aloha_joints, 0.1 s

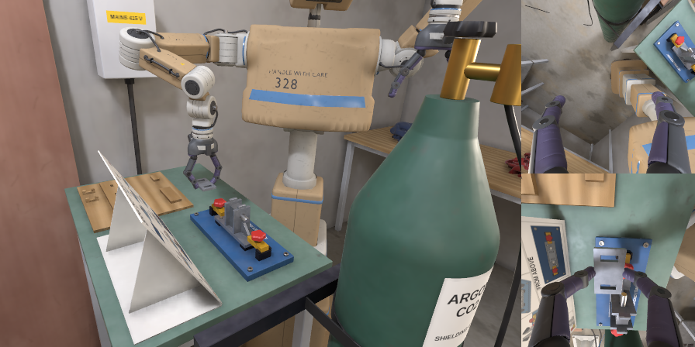R joints 94 44 -117 132 -70 -15 40, 260 -281 140, 0 -1 -100, -71 70 0, 37, tips 0 -26 145, 0 28 146. L joints -17 146 48 119 -69 52 -107, 295 285 455, 0 0 -100, 0 -100 0, 126, tips 0 75 146, 0 -74 147. Torso joints 665. Base. Camera 1123 41 560, -91 -15 -39, -18 98 4
[-0.298, 2.553, 0.838, 2.085, -1.205, 0.906, -1.865, 1.00, 0.000, 0.075, 0.146, 0.000, -0.074, 0.147, 1.635, 0.768, -2.049, 2.308, -1.217, -0.256, 0.694, 0.29, 0.000, -0.026, 0.145, 0.000, 0.028, 0.146, 0.665, 0.000, 0.000, 0.000]

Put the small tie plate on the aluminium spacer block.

[-0.298, 2.552, 0.838, 2.085, -1.205, 0.907, -1.865, 1.00, 0.000, 0.075, 0.146, 0.000, -0.074, 0.147, 1.654, 0.579, -1.984, 2.202, -1.232, -0.162, 0.792, 0.18, 0.000, 0.004, 0.133, 0.000, -0.015, 0.125, 0.665, 0.000, 0.000, 0.000]
